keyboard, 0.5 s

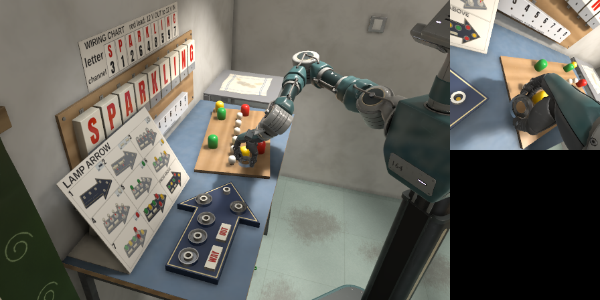R 92 671 955, 0 100 -2, -67 1 75, 47, tips 15 16 125, 24 77 126, 6 78 125, -10 43 56, -22 41 51. Base. Camera 758, 2 55 83, 100 -3 0

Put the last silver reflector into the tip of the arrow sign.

> a53 f13 s86 q12 x15
